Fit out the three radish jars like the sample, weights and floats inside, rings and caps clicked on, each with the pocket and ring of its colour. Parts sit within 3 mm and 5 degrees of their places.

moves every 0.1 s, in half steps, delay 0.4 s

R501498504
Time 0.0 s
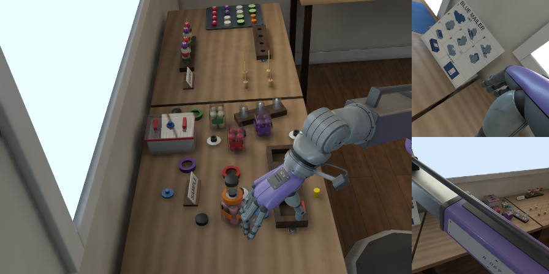C539 R519689407500600500406500465093t515490622i521603619m504605623r487605619l472601598e562648435

hold
Ri501500500r500493502l500498501
Ri502500500m501500500r500464501l501481507
Rm502500500r501442485l504457503
Rm502500500r503439464l509440482
Ri501500500r504461462l509452467
Rr503484472l507474470
Rl503492484
Rl502498495
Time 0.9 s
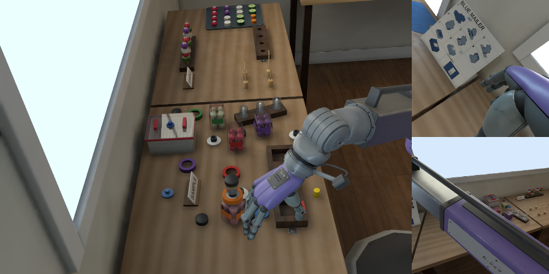C539 R519689407500600500406500465093t515490622i523603619m505605623r487570620l473582605e562648435

R500492502r500499498l501500498
R500478502r500500498e500480498
R501462504e500464500
R503454504e500456502
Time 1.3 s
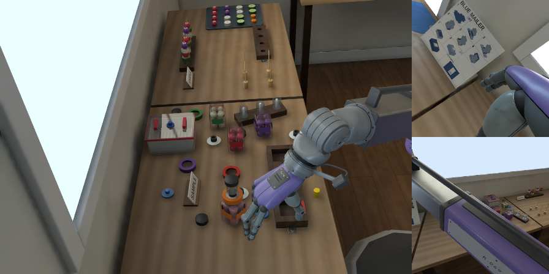C539 R519689407500600500406500465093t515490622i524603619m506605623r491532581l481533573e562648435

R503462504e502464500
R500474502
hold
R501496504
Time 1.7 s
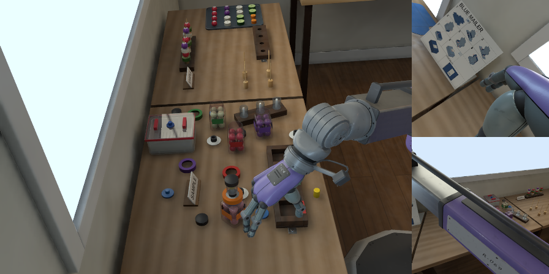C539 R519685407500600500406500465093t515490622i524603619m506605623r491532579l482532571e562644435

hold
hold
hold
B495500500
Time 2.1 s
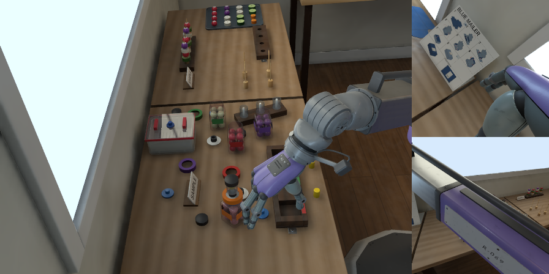C539 R519680407500600500406500465093t515490622i524603619m506605623r491532578l482533571e562639435

B482500500
B465500500
B454500500
B452500500
B459500499
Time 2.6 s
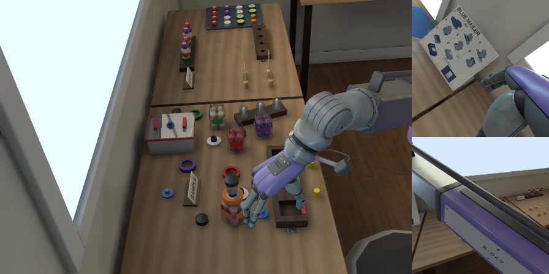C539 R519680407500600500406500465093t515490622i524603619m506605623r491532579l482533571e563639435

B472500499
hold
hold
hold
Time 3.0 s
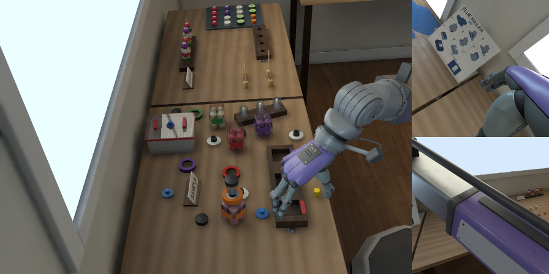C539 R537679413500600500406500465093t515490622i524603619m506605623r491532579l482533571e580638441

hold
hold
R499492514500502500500t500503500i500498501m500498500
R493490526500504500500t500506500i500495502m500494500
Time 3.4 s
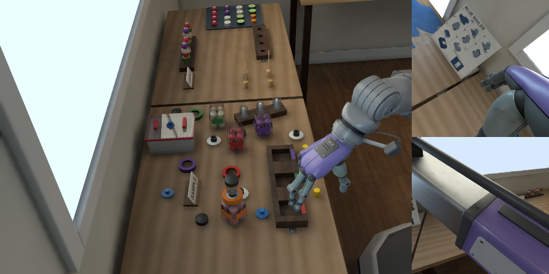C539 R543680416500600500406500465093t515490622i524603619m506605623r491532579l482533571e585639444

R485494552500510500500t500509500i500492502m500491500
R478500577500514500500t500510500i500491503m500489500
R472508599500518500500t500511500i500491502m500489500
R468514610500520500500t500505500i500492502m500495500
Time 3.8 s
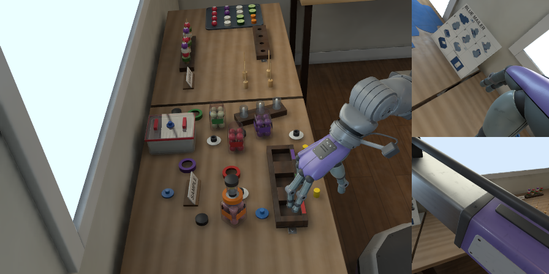C539 R542679416500600500406500465093t515491622i524603619m506605623r491532579l482533571e585638444

R467520614500522500500t500504500m500495500
R465522615500522500500t500502500
R465524615500522500500t500502500
R465526615500522500500t500499500i500502500
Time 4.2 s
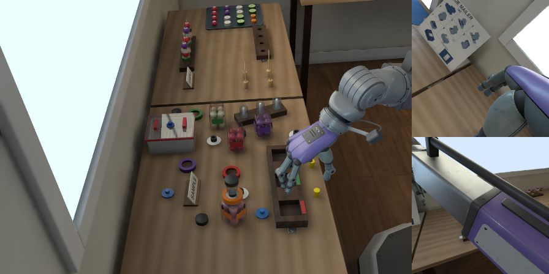C539 R538680430500600500404500474075t515502622i524593622m506593623r491532579l482533571e583639454

R466526612502522502500t500506500i500498500m500495500r500499498l501500499
R466526612502522502500t499500500i500502500m500499500r500500499l501500500
R466526612502520500500t500502500i500501500m500499500
R466528612500520500500t500499500i500500499m500502500l500500501
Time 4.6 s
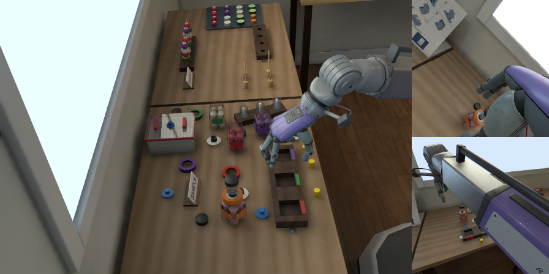C539 R531684453500600499401500489066t515507622i524587623m506588623r491532579l482533571e579643471

R466528612500522502500i500498500
R468528612500522502500
R466530612502522500500
R466532612502522500500
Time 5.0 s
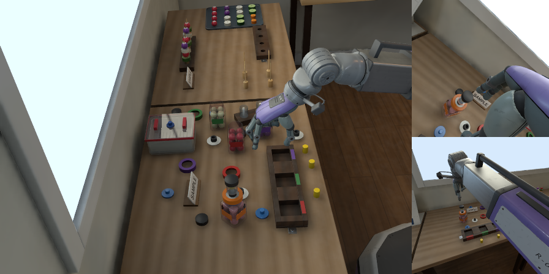C539 R523690476500600500400500504064t515508622i524589623m506586623r492532578l482532570e574648486

R466530610502522500500
R468532612500522502500
R466532612500520502500
R468532610502520502500
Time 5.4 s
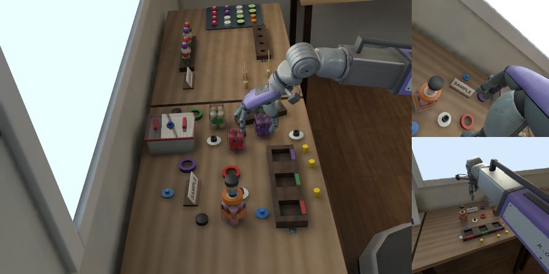C539 R517697498500600499402501519063t515508622i524587623m506587623r492532578l482532571e568653502

R468532610502522500500
R467534608502522500500
R465534608500520500500
R465534608500520502500
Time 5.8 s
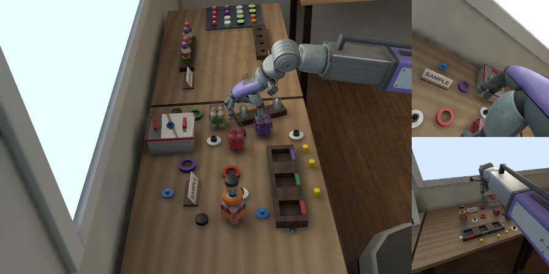C539 R510703521500600499406500533063t515508622i524587623m506587623r492532578l482532571e561659517

R468536610500522502500
R469536608502522502500
R469538606502520500500
R467540606502520500500
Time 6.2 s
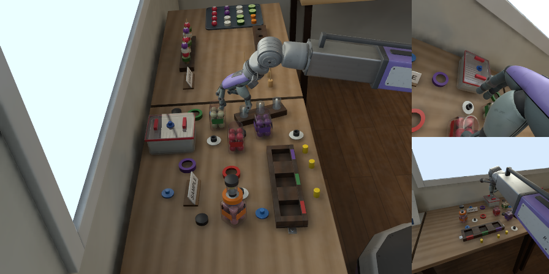C539 R503711543501600499412501547063t515508622i524587623m506587623r492532578l482532571e553665532

R467542606500520500500
R470542599500520502500
R475540584502518502500
R482538565502514502500
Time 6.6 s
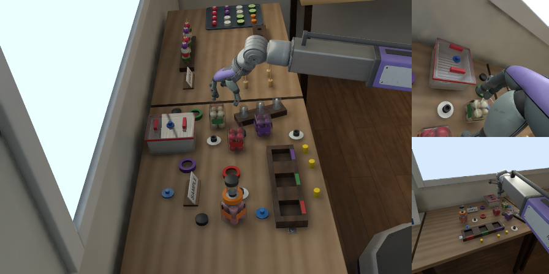C539 R496718565500600499419501559063t515508622i524587623m506587623r492532578l482532571e545671548

R489532539
R497528515
R500514502
hold
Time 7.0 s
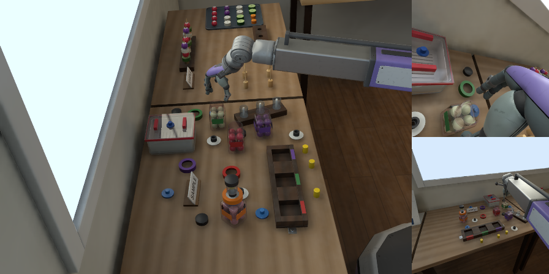C539 R489728586500600499428501570063t515508622i524587623m506587623r492532578l482532571e536679563

hold
hold
hold
hold
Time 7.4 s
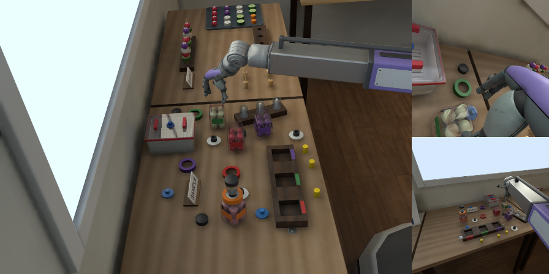C539 R488733591500600500430500572063t515508622i524587623m506587623r492532578l482532571e534684567

R504496497
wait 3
R502490500500502500500
R502482498
R502476491
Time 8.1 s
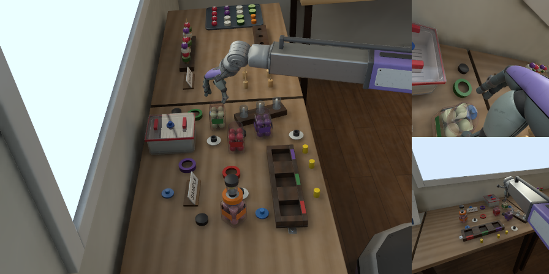C539 R488733590500600500430500572063t515508622i524587623m506587623r492532578l482532571e534684567

R504478489
R502492491
R502506498
R502510500500500498500
hold
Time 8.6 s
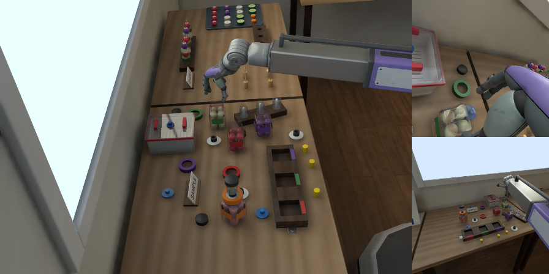C539 R488731590500600500431500572063t515508622i524587623m506587623r492532578l482532571e534682566

hold
hold
R502528500500500502500
R502554502
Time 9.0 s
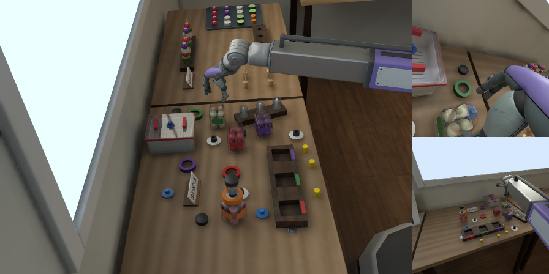C539 R488731589500600500431500572063t515508622i524587623m506587623r492532578l482532571e534682565

R502554502
R502536500
R502516500
R502504500502500500500
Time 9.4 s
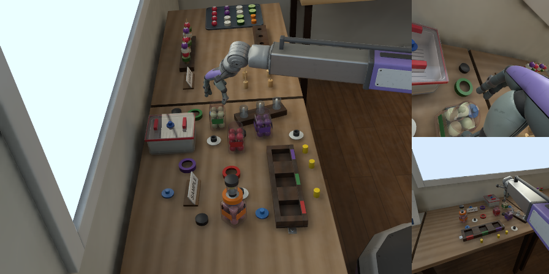C539 R488735589500600500431500572063t515508622i524587623m506587623r492532578l482532571e534683565

hold
hold
hold
Rt500504500i500496500m500496500
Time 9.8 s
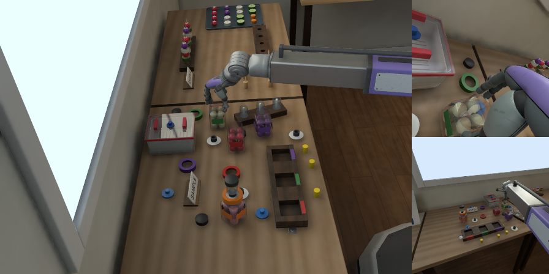C539 R488741589500600500431500572063t515508622i524587623m506587623r492532578l482532571e534691565

Rt500507500i500492500m500493500
Rt500510500i500490500m500490500
Rt500509500i500489500m500489500
Rt500507500i500489500m500489500
Rt500494500i500499500m500499500
Rt501506498i499495499m500495498r500499498l501500499
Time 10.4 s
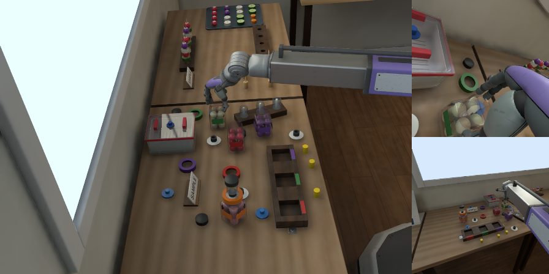C539 R488741589500600501431500572057t515511622i524583623m506584623r492532578l482532571e534691565

Rt502520495i498491499m500491497r500499496l502499496
Rt502528492i498485497m500485495
Rt502526493r500499496l502499496
Rt502529491i498481496m500481494r500499496l502499496
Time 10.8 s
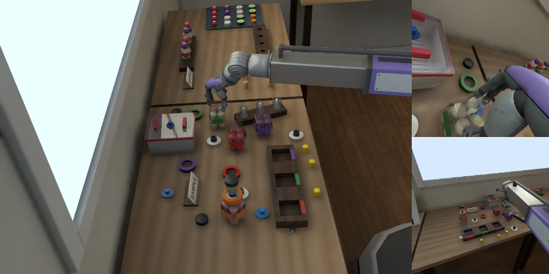C539 R488741589500600501431500572047t515514623i524576623m506576624r492532578l482532571e534691565

Rm500482495r500499496l501499496
Rr500499496l501499496
Rr500499496l501500496
Ri499483497r500499496
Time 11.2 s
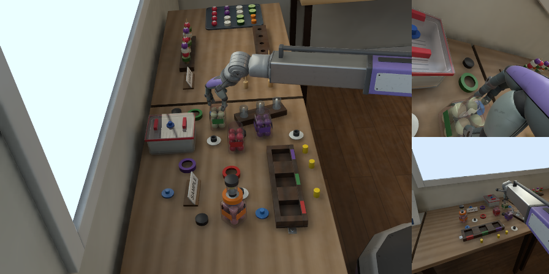C539 R488741589500600501431500572042t515517622i524574623m506574623r492530574l483531566e534691565

Rr500499496
R502486500i498483497r500499496l500500498
R504472497
R504446497r500500496l500501499
R507422493
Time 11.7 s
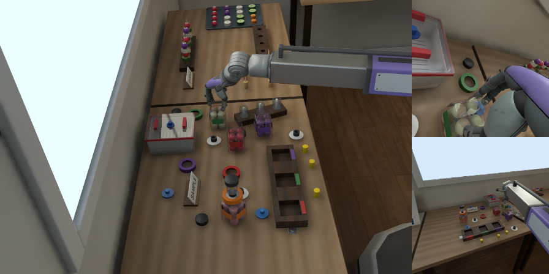C539 R488741589500600501431500572042t515516622i524574623m506573623r492529569l484530560e534691565

R511400484
R519392472498500500500
R529398458498500498500
R538406444
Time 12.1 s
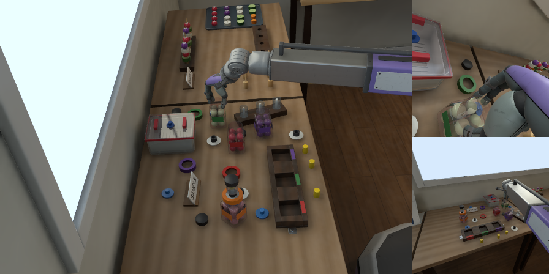C539 R488737589500600501431500572042t515516622i524573623m507573623r492528566l483530558e534687564

R547424426497500496500
R554442417495500497500
R556462410495500497500
R560478405497500496500
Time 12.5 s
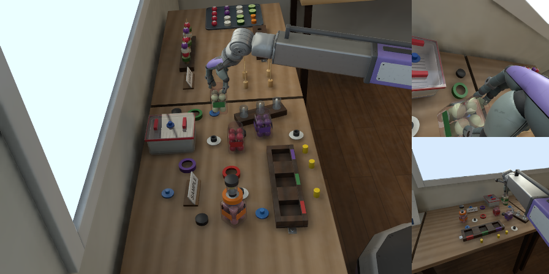C539 R491717584500600500431500572042t515516622i524573623m507573623r492528565l483531557e537670560

R559494403497500494500
R561504403495500495500
R560512405495500495500
R561520405495500497500
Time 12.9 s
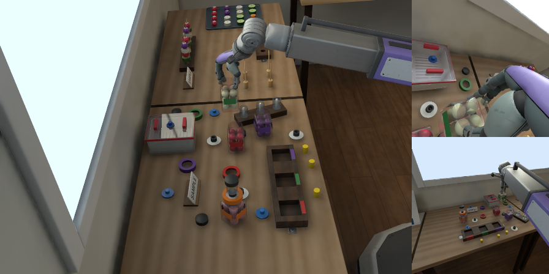C539 R501705567502600498431503572042t515516622i524573623m507573623r492528565l483531557e547659547

R560528405495500497500
R558532410495500495500
R556536410
R555540412495500495500
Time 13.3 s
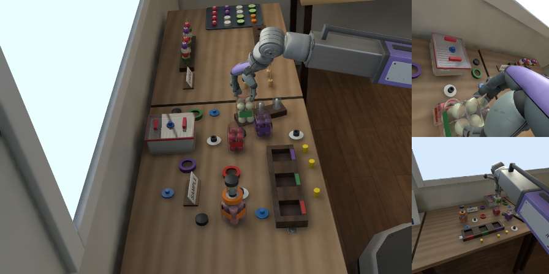C539 R513706548505600496431506572042t515516622i524573623m507573623r492528565l483531557e557660531

R553546415
R550552419495500497500
R542552433t504530491m499483494r499500498l501500500
R534548451497498496500
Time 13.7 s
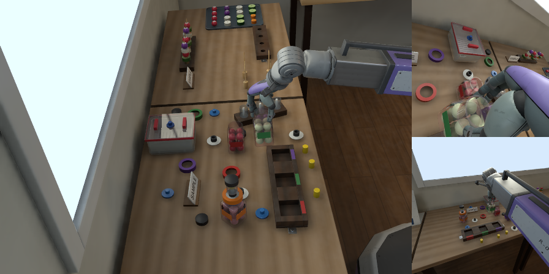C539 R525713529507600493432509572042t515516622i524573623m507573623r492528565l483531557e568665516

R520540474
R508528490498500498500
R502512500
R500502502
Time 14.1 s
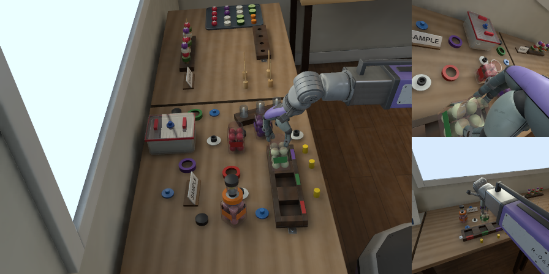C539 R534724512508599491432512572042t515516622i524573623m506573623r492528565l483531557e576674503

Rt501531491
hold
hold
hold
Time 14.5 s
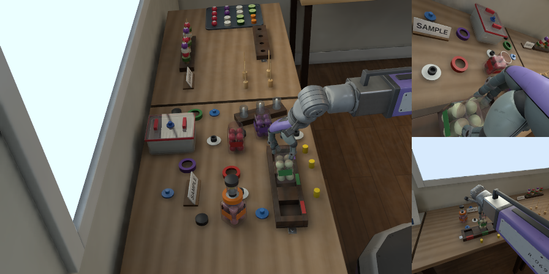C539 R537730508510599491432513572042t517516622i524573623m506573623r492528564l483531557e578679501

hold
R501496504
hold
hold
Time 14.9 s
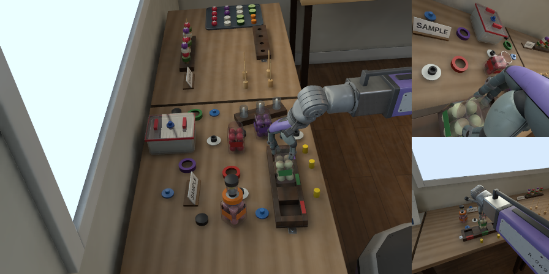C539 R537731508510599490432514572042t516516622i524573623m506573623r492528564l483531557e578679501

hold
R502498502
R503502504500498500500
R503506506498496500500t500530491
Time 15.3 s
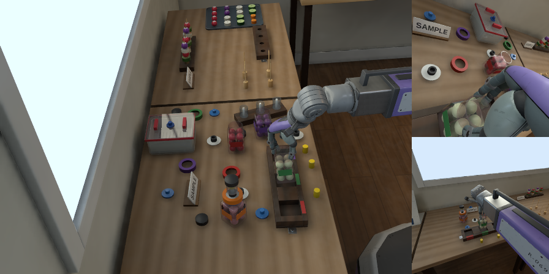C539 R537731509510599490432514572042t516516622i524573623m506573623r492528564l483531557e578679501

R503508507498496498500
R503508507
R501504506500498500500
R499502506
R495500507
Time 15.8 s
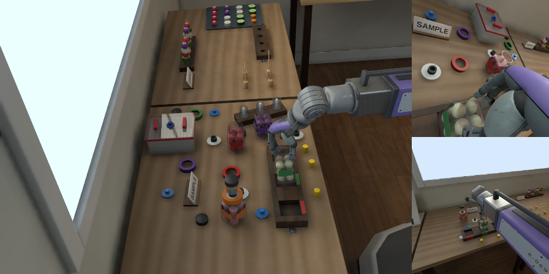C539 R537732509510599490431514571042t516516622i524573623m506573623r492528564l483531557e578680502

R495500507
R499500504
R502502502503500504500
R506504497505500505500
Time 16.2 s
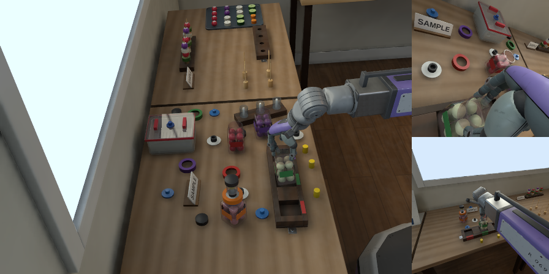C539 R537734510510599490430514570042t514516622i524573623m506573623r492528564l483531557e579682503

R507504495507500507500
R509504494507500507500
R509504494505500507500
R509506494505500507500
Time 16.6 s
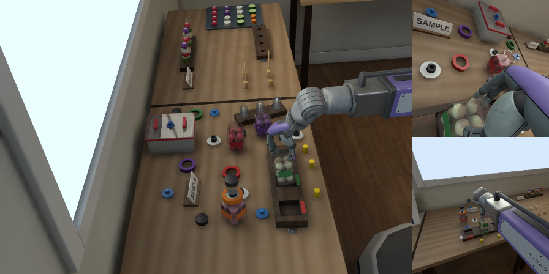C539 R536734511510599490430514570042t515516622i524573623m506573623r492528564l483531557e578683503

R509506494507500507500
R507506497507498507500
R506506497
R506508497503500504500
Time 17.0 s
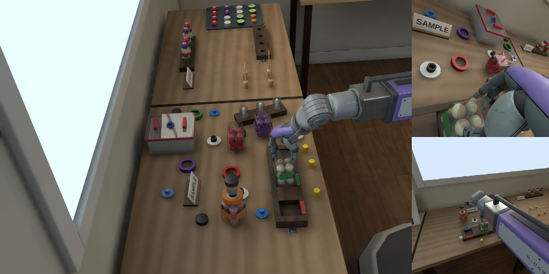C539 R538736509506600495429508570042t515516622i524573623m506573623r492528564l483531557e582685500

R504508499
R504504499t503530491
R502500502
hold
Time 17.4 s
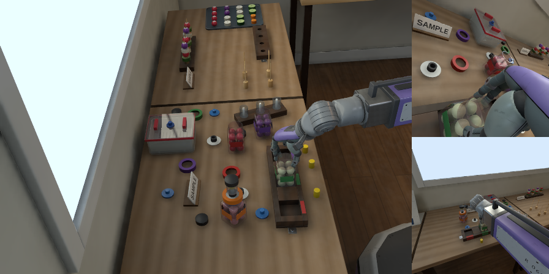C539 R539738508502600499429502570042t515516622i524573623m506573623r492528564l483531557e585688498

hold
Rt501526493i498486498m500486496
Rt500511498i499494499m500494498r500500499l500500501
Rt499500500i500500499m500501500r500500499l499500500
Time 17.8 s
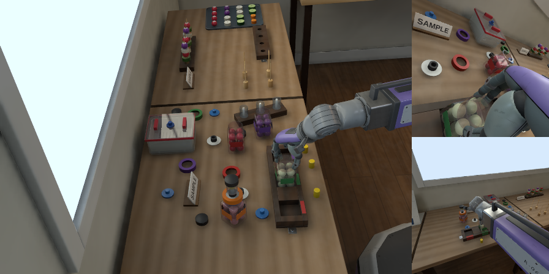C539 R539739508501600500429501570042t515516622i524573623m506573623r492528564l483531557e585689497

Rt500499500i500501500r499500500l501500500
Rm500501500r499500500l501500500
Rt500499500i500500501r500500501
R500496502t499498500i500502500m500502500r501500500
R500494502t499495500i500506500m500506500r500500503l500500502
